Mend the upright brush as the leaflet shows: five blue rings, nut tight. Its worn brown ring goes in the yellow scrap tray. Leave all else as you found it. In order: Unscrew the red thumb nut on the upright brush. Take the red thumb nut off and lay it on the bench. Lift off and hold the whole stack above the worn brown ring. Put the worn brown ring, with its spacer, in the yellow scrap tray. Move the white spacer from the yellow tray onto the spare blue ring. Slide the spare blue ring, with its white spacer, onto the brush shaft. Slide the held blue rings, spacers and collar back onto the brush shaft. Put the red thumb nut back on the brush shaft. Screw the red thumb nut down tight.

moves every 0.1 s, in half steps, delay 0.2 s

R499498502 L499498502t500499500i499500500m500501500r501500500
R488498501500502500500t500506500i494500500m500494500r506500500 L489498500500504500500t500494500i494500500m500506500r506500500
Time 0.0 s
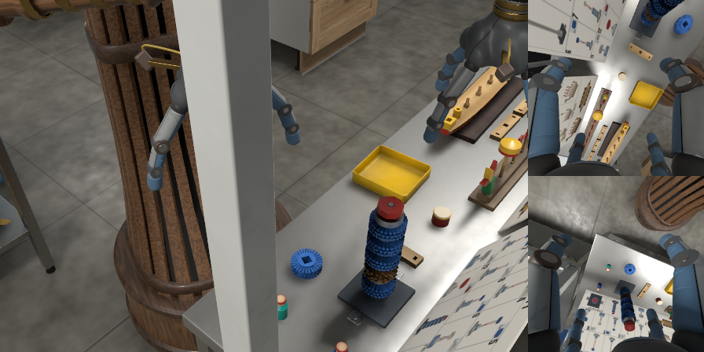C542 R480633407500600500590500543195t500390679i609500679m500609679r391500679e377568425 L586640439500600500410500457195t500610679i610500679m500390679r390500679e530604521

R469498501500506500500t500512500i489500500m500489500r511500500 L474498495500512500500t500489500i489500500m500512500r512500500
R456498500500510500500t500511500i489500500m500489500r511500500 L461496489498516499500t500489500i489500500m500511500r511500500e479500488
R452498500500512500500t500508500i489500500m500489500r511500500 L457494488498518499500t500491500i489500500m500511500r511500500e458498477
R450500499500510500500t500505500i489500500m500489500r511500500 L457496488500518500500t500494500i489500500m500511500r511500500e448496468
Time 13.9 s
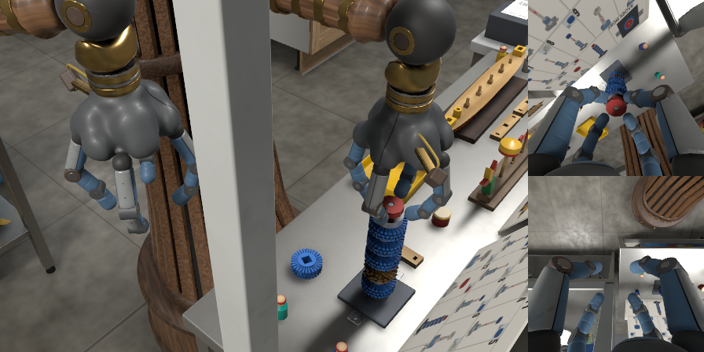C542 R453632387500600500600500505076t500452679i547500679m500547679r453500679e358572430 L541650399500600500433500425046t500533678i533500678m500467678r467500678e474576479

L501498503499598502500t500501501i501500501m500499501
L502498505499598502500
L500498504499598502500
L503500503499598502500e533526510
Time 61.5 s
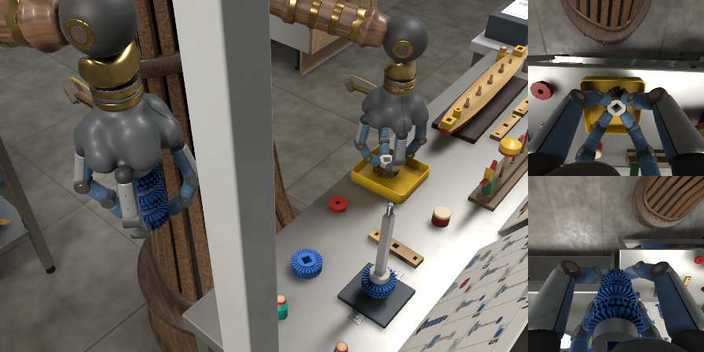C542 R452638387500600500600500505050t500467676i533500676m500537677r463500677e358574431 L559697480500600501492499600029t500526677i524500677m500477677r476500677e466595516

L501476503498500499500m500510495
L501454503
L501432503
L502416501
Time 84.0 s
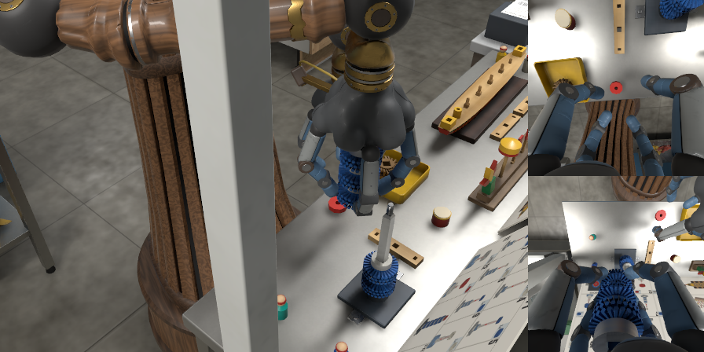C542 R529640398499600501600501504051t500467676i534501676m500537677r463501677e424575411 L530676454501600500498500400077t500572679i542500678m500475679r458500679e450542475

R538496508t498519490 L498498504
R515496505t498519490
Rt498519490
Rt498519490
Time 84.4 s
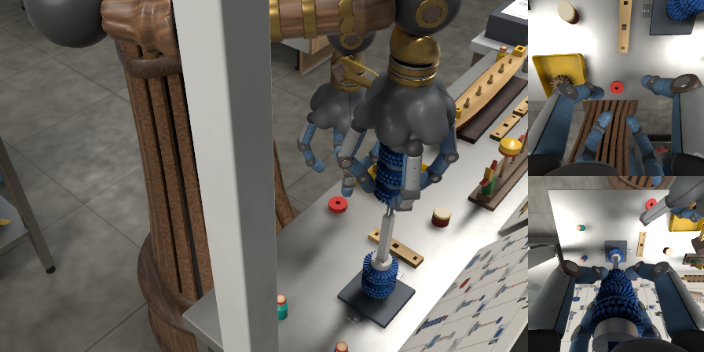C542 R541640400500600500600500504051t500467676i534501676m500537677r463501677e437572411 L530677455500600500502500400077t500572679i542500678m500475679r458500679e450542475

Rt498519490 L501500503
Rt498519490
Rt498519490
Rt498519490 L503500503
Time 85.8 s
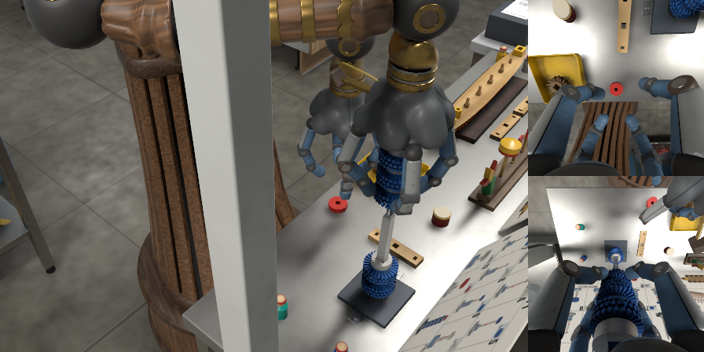C542 R541643399500600500600500504051t500467676i534501676m500537677r463501677e438572412 L530682454500600500502500400081t500564679i539500679m500464679r461500679e450548478

R499526502t498519490 L501546503t500488500
R501526503t498519490 L499546502t500488500e513544519
R500524504t498519490 L499544502t500498499i498500499m500501499r502500499e510556533
R500524504t498519490 L501538503t500493497i487500495m500512495r513500495e511546525
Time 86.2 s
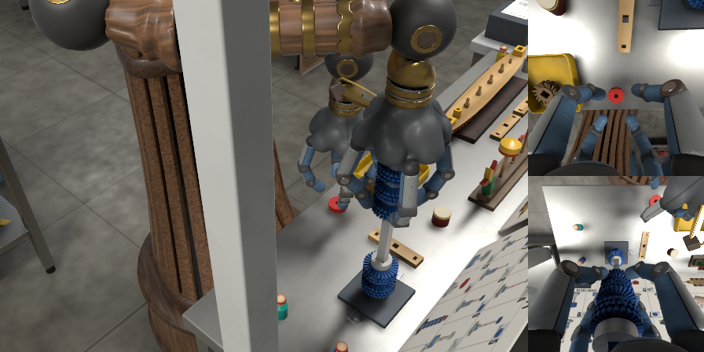C542 R541649399499600500600501504051t500467676i534501676m500537677r463501677e438574413 L530692455500600500502500400067t500549679i538500679m500462679r462500679e453555480

R500526504t498519490m494457472 L501532503t500497500i500500501m500499500r500499500
R501526503t498519490 L501526503i503500501
R501528503t498519490 L501520503t500498501i506500502
R501528503t498519490 Lt500497499i495500498m500505498r505500498
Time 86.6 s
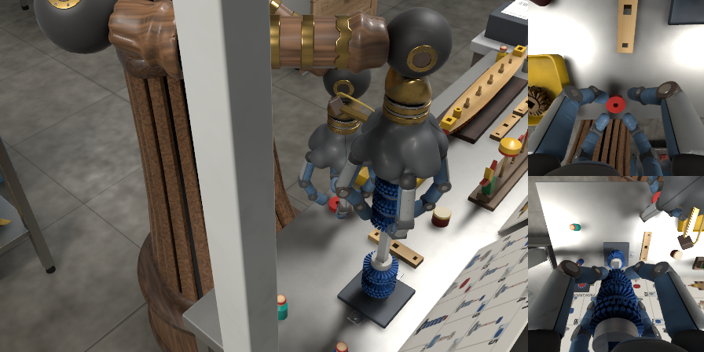C542 R541655399500600500600500504051t500467676i534501676m500537677r463501677e438576415 L530701454500600500502500400052t500540677i532500677m500468677r469500676e455564485

R501530503t498519490 Lt500489496i483500493m500518493r517500493
R501532503t498519490 L499500502t500499500i499500500m500502500r501500500
R501534503t498519490 Lt500502502i508500503m500492503r492500503
R501534503t498519490 Li512500504m500487504r488500504
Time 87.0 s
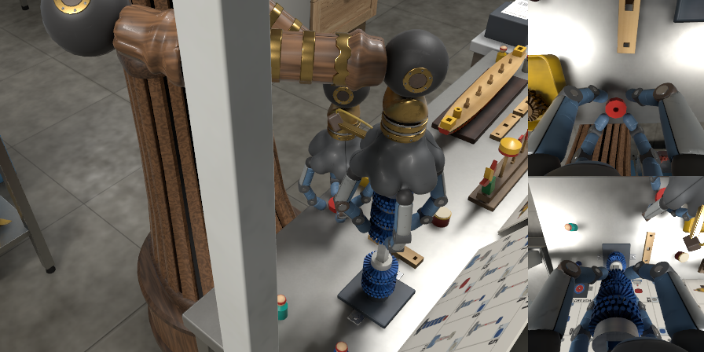C542 R541662399499600500600501504051t500467676i534501676m500537677r463501677e439578417 L530704454500600499502499400046t500536677i530500676m500470676r470500676e456566485

R501534503t498519490e510502507 Li506500502m500494502r494500502
R501532503t498519490e511502505
R501528503t498519490e510504507
R501522503t498519490 Lm501499500
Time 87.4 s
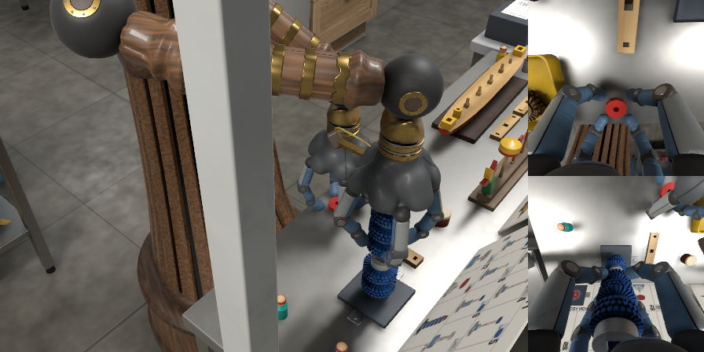C542 R541671399499600500600501504051t500467676i534501676m500537677r463501677e441580419 L530704454500600499502499400055t500538679i538500679m500463679r462500679e456566485

R499516502t498519490 Lm501498500
R501508503t498519490
Rt498519490 Lm500499500
Rt498519490 Li499500500m500501500
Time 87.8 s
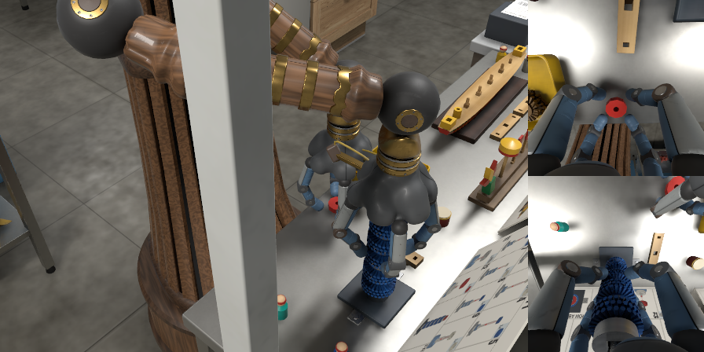C542 R541677399500600500600500504051t500467676i534501676m500537677r463501677e442581421 L530704454500600499502499400056t500538679i538500679m500462679r462500679e456566485

Rt498519490 L501500503
Rt498514493i478503489m497466481r535507481 Lt500497500i497500500m500502500r503500500
Rt499505498i492502497m498487495r513503495 Lt500491500i491500500m500507500r509500500
Rt500499500i500501500m500500501r500500501 Lt500488500i488500500m500512500r512500500
Rt500499500i501500500m499501500r499500500 Lt500489500i488500500m500512500r512500500
Rt500499500i501500500m499501500r499500500 Lt500494500i494500500m500505500r506500500
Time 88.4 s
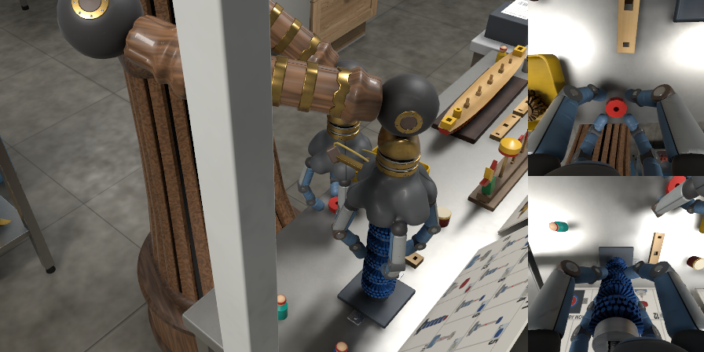C542 R541677399500600500600500504052t500466677i535501677m501538678r463500678e442581421 L530704454500600499502499400046t500532679i533500679m500466679r467500679e456566485

Rt500498499i502501499m500502499r499501499 Lt500498499i498500499m500502499r502500499
Rt500494500i506501500m500505500r495501500 Lt500488493i483500490m500517491r517500490
Rt500489501i511500501m499509500r491500500 Lt500479488i470500482m500530482r529500482
Rt500491502i509499502m500506501r492500501 Lt500478487i468500480m499532480r532500480
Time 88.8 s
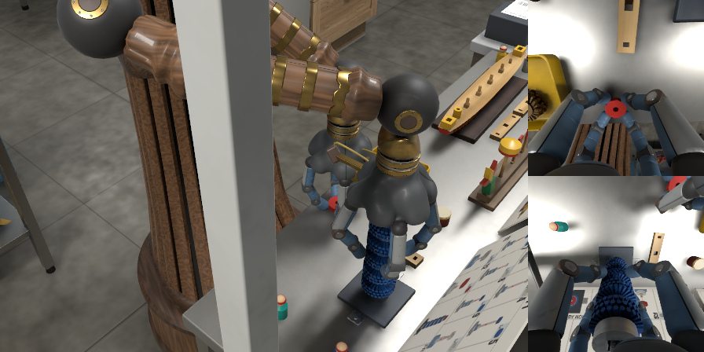C542 R541677399500600500600500504057t500463677i537501677m500540678r460500678e442581421 L530704454500600499502499400034t500526679i527500680m500472679r473500679e456566485

Rr496500501 Lt500476485i465500477m499535478r534501478
R498496504t500498501i503499501r499500501 Lt500475485i464499476m499536477r535501477
R499476502 Lt500475484i463499475m499537476r536501476
R501454503 Lt500474484i462499474m499538475r537501475
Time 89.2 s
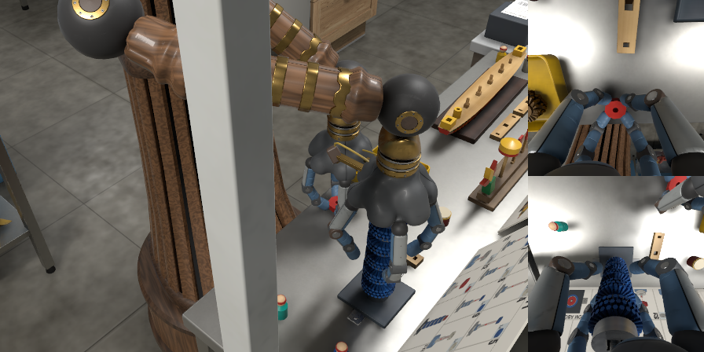C542 R541677399500600500600500504074t500454678i546500678m500547679r452500679e442581421 L530704454500600499502499400031t500524678i525500678m501474678r475499678e456566485

R501432503
R501420503e491476476
R502416501e494472473 Lr537502475
R501416503502500501500e497474477 L501496503
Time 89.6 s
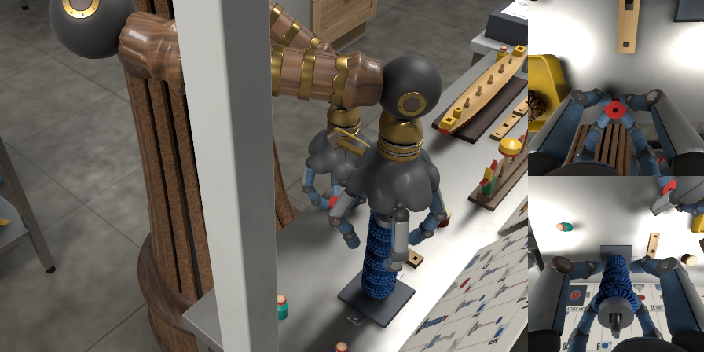C542 R541668399500600500600500504075t500453679i547500679m500547679r452500679e440580419 L530704454500600499502499400030t500523678i525500678m501474678r475499678e456566485

R501414503e499472478 L501484503
R499416502e498472479 L501468503502500501500
R488426501e493476482 L501444503
R474440499e479484484 L501424503
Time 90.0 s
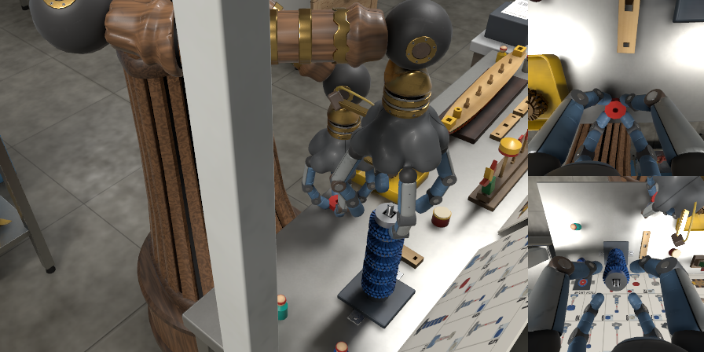C542 R541649399501600500600499504075t500453679i548500679m500547679r452500679e437575413 L530702454500600499502499400030t500523678i525500678m501474678r475499678e455565485

R445462495e452498490 L499410502
R416482491e425510495 L500402500
R399492490e411516502 L502402496500498500500
R396496489e407516507 L504406491
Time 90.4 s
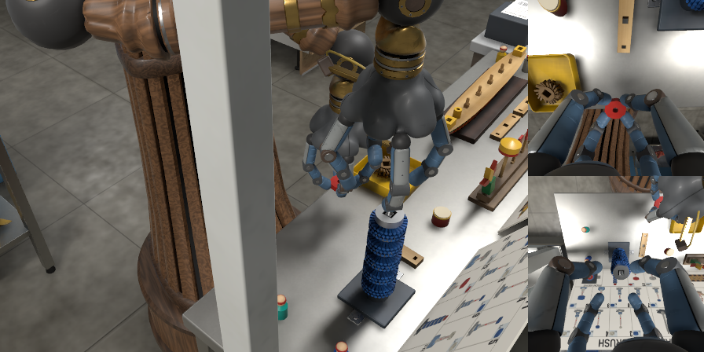C542 R534636398500600500600500504075t500453679i548500679m500547679r452500679e430572410 L530687454500600500502500400030t500523678i525500678m501474678r475499678e450556483

R396498489e407514511 L505410478502496501500m498538475
R397498489e409510517 L510414467502494501500
R398498488e410506519 L513418456502490501500
R397498489e410504521 L515424446502488501500
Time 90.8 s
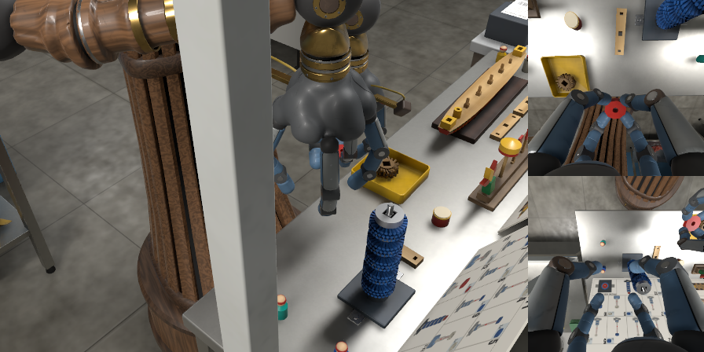C542 R508635395501600500600499504075t500453679i548500679m500547679r452500679e403577413 L530664450500600500504500400030t500523678i525500678m501474678r475499678e445539479

R396498489e410502526 L515434437500488500500
R396498489e413498529 L516442430500488500500
R396498489e414494532 L516452424500488500500
R396498489e416490532 L518464420500488500500
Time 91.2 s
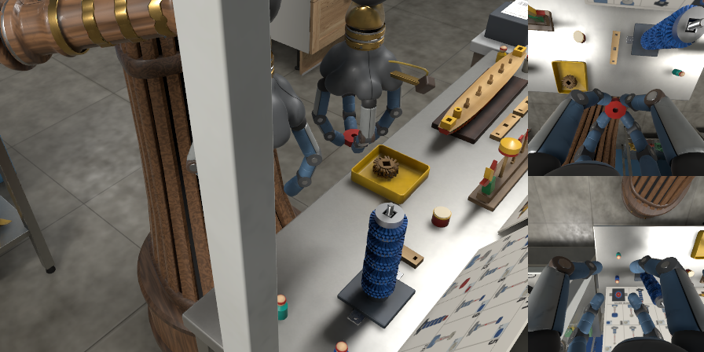C542 R488635392501600500600499504075t500453679i548500679m500547679r452500679e388578418 L533649439500600500512500401030t500523678i525500678m501474678r475499678e447530473

R397496489 L520478417500488500500
R404496490 L521488413498488499500
R423498492 L522498411498488499500
R447498496 L520506415498488499500
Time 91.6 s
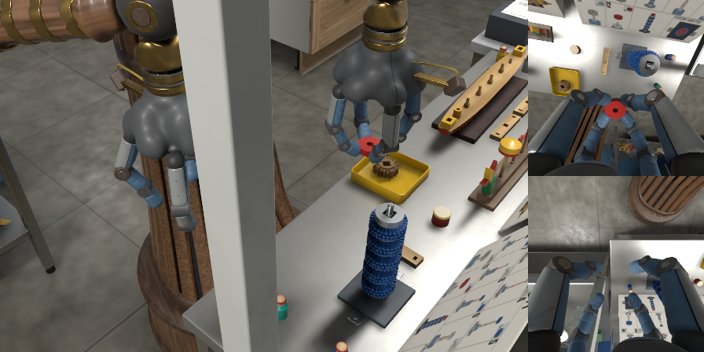C542 R465634389501600500600499504075t500453679i548500679m500547679r452500679e368576426 L536641421500600501521501402030t500523678i525500678m501474678r475499678e455524465

R474498499 L517506433498490499500
L511504457497494501500i462498474r537502476
L505500478
hold
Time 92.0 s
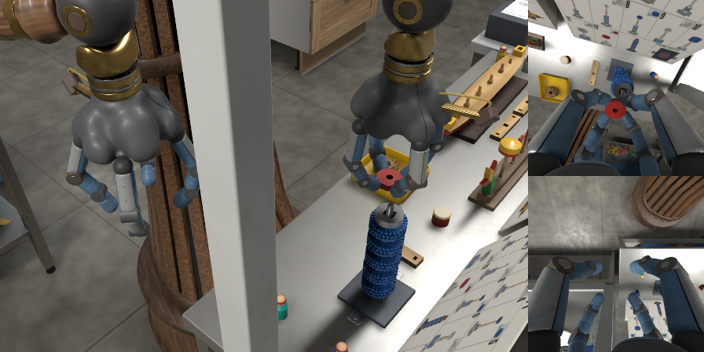C542 R452634387500600500600500504075t500453679i548500679m500547679r452500679e358575431 L540642402500600501530501405030t500523678i525500678m501474678r475499678e465527458

hold
hold
hold
hold
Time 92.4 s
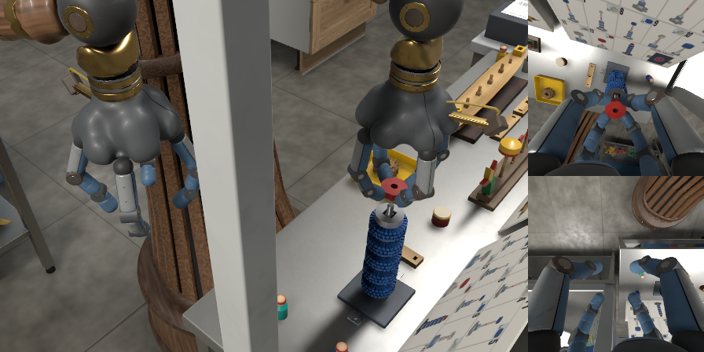C542 R452634387500600500600500504075t500453679i548500679m500547679r452500679e359575431 L541642399500600500531500405030t500523678i525500678m500474678r475499678e466527457

R504498502 L503500503
R504498502
hold
hold
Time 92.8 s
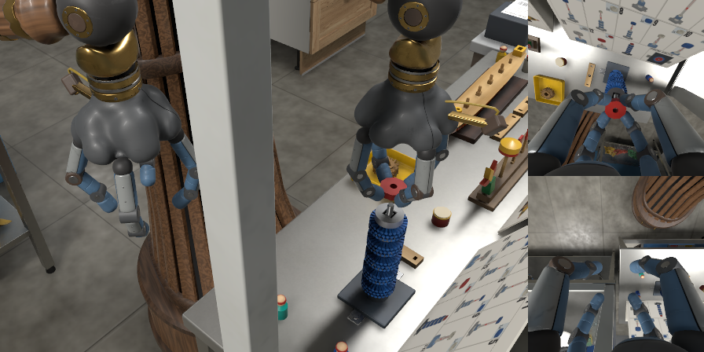C542 R452634387500600500600500504075t500453679i548500679m500547679r452500679e359574431 L541642399500600500531500405030t500523678i525500678m500474678r475499678e466527457

hold
L501506503500484500500
L501512503500470500500e512500492
L501516503500468500500
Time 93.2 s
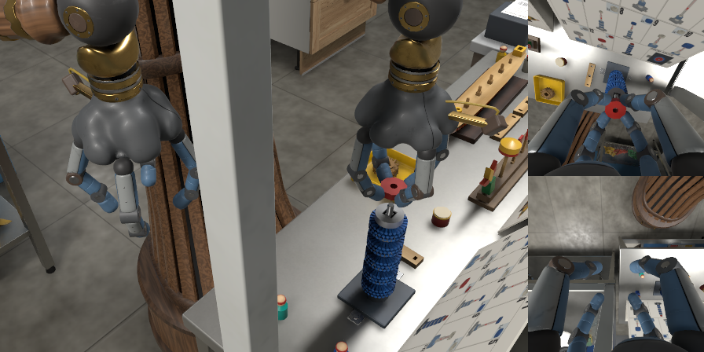C542 R452634387500600500600500504075t500453679i548500679m500547679r452500679e359574431 L541643399500600500536500407030t500523678i525500678m500474678r475499678e467527457

L502514501500470500500
L501514503500480500500
L500510504
L500508504
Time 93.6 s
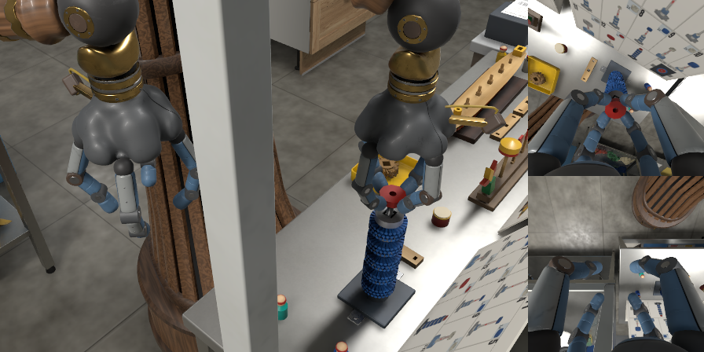C542 R453634387500600500600500504075t500453679i548500679m500547679r452500679e359575431 L541647399500600500555500416030t500523678i525500678m500474678r475500678e468528456

L501508503
hold
L501500503
hold
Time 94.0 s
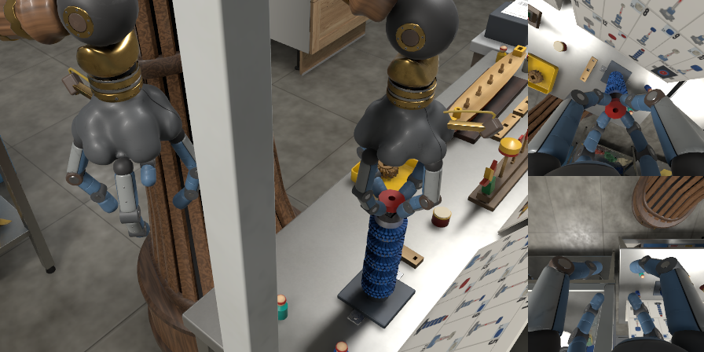C542 R452634387500600500600500504075t500453679i548500679m500547679r452500679e359575431 L541649399500600500555500416030t500523678i525500678m500474678r475500678e468529456

hold
hold
hold
L498496504
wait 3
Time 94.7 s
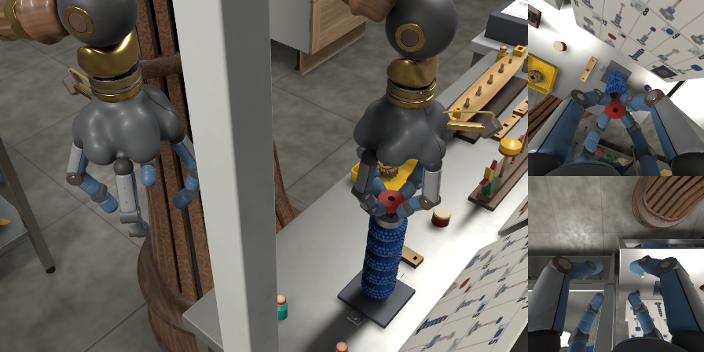C542 R452634387500600500600500504075t500453679i548500679m500547679r452500679e359575431 L541648399500600500555500416030t500524678i525500678m500474678r475500678e468529456

L500502504
L500508504
L500512504
L500512504500504500500
L500506504500526500500
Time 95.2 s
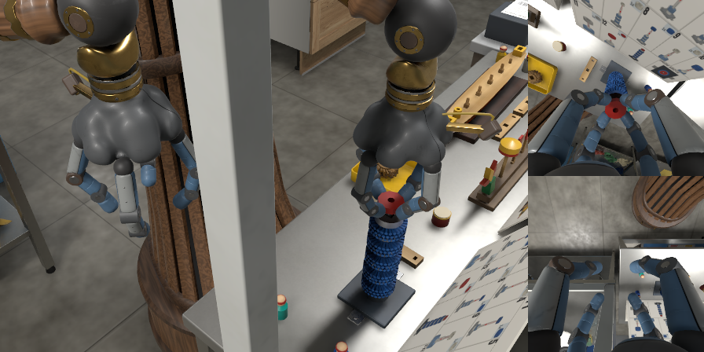C542 R452634387500600500600500504075t500453679i548500679m500547679r452500679e359575431 L541650399500600500555500416030t500524678i525500678m500474678r475500678e468530456

L500502504500554500500e504512502
L500502504500576500500
L500502504500590500500e503520503
L500502504500594500500
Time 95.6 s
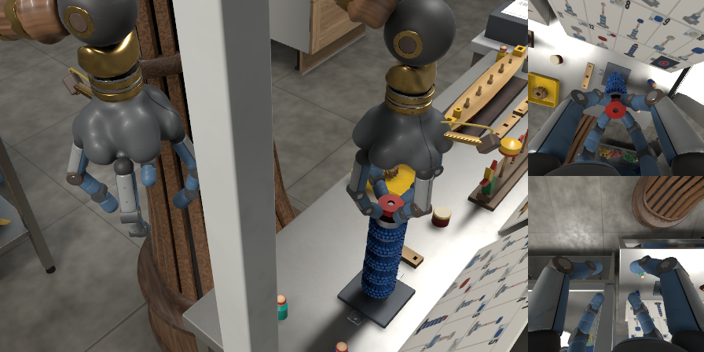C542 R452634387500600500600500504075t500453679i548500679m500547679r452500679e359574431 L541651399500600500529500404030t500524678i525500678m500474678r475500678e468532457

L500502504500594500500
L500502504500594500500e501524507
L502502505500594500500
L502502505500596500500e504524506
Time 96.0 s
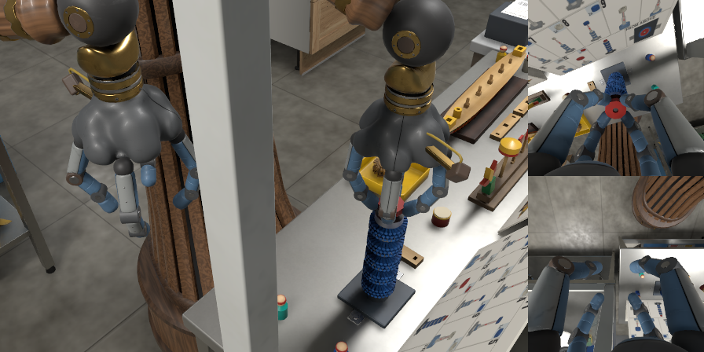C542 R452634387500600500600500504075t500453679i548500679m500547679r452500679e359575431 L541651399500600500459500409030t500523678i525499678m500474678r475500678e467536459

L502502505500596500500
L502502505500594500500
L503502503500594500500e505528509
L503502503500596500500
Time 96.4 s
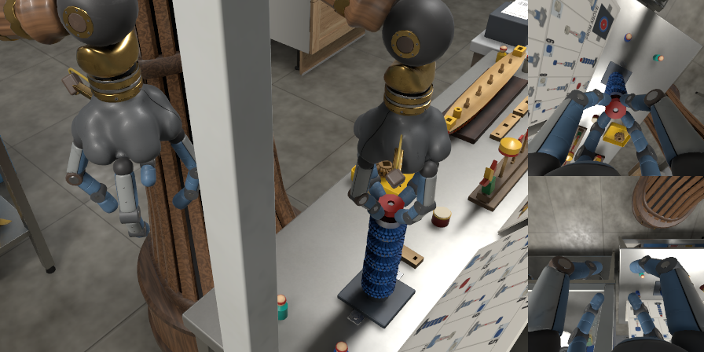C542 R452634387500600500600500504075t500453679i548500679m500547679r452500679e359574431 L541651399500600500409500459030t500524678i525499678m500474678r475500678e466541461

L503502503500598500500e504530511
L503502503500598500500
L503502503500598500500e506532511
L504502502500600500500t500475484i463500475m500538474r537500475
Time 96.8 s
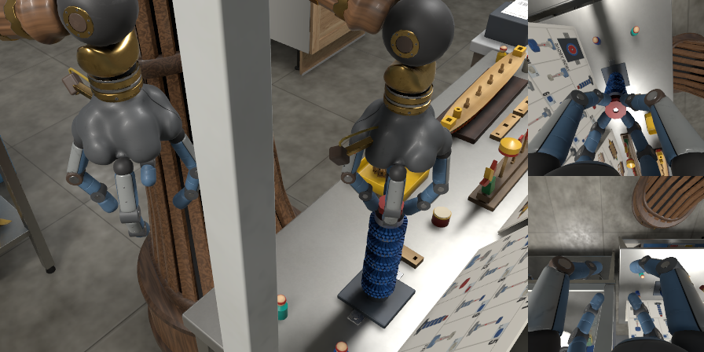C542 R452634387500600500600500504075t500453679i548500679m500547679r452500679e359575431 L540651399500600500405500531030t500524678i524499678m499474678r475500678e466546464

L504502502500600500500e510534513
L504502502500600500500
L504502502498600499500
L502502501498600499500e511536516
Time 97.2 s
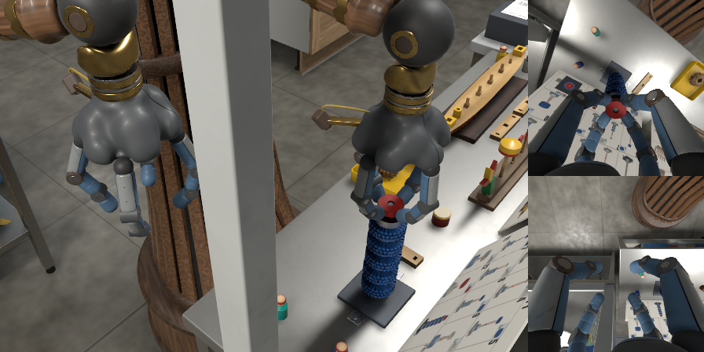C542 R452634387500600500600500504075t500453679i548500679m500547679r452500679e359575431 L541651399500600501452500588030t500524678i524500678m500474678r475500678e466554467

L502502501500598500500t500473483i462499473m500539473r538500474
L502502501499598502500
L502502501499600502500e517538516
L502502501498600499500
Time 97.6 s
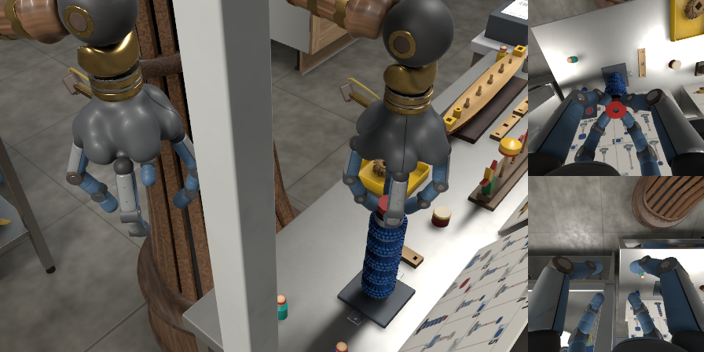C542 R452634387500600500600500504075t500453679i548500679m500547679r452500679e359574431 L541651399500600501525499597030t500524678i525500678m500474678r475500678e468562471

L500502500498600499500e519538517
L500502500499600502500
L500502500499600502500e526538516
L499502502499600502500
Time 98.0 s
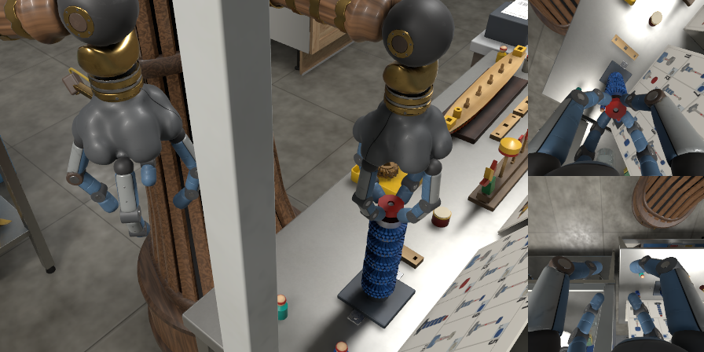C542 R452634387500600500600500504075t500453679i548500679m500547679r452500679e359575431 L541651399501600500585499552030t500524678i525500678m500474677r475500678e471570476

L499502502499598502500e527538518
L499502502499576502500
L499502502499538502500
hold
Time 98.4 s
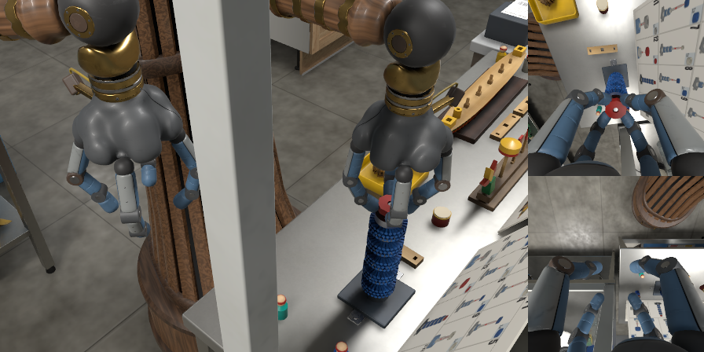C542 R453634387500600500600500504075t500453679i548500679m500547679r452500679e359575431 L541651399500600501598500482030t500524678i525500678m501474678r475500678e476579481

hold
L499502502500496500500t500479488i469499481m499531481r530500482
Lt500493496i489500495m500511495r511500495
L499502502499496502500t500501500i500499500m499500500r500501500
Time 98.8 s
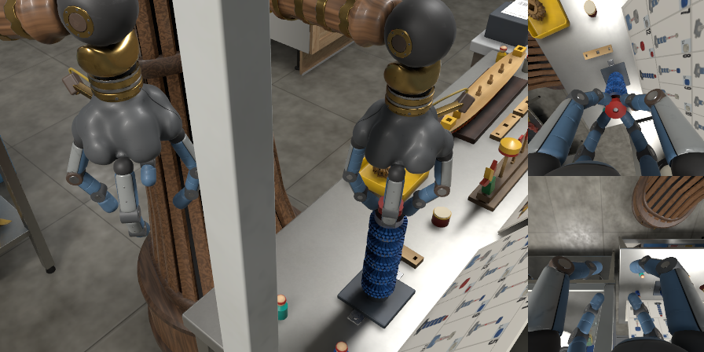C542 R452634387500600500600500504075t500453679i548500679m500547679r452500679e359575431 L541651399500600500596500473030t500524678i525500678m501474678r475500678e477581482

L498502504499494502500t500501500i501499500m499499500r499500500
L500502504500494500500t500501500i501499500m499498500r498500500
L501502503500490500500t500501499i501499499m499498499r498500499
L501502503499470502500t500505500i505499500m500494500r494500500e493482486
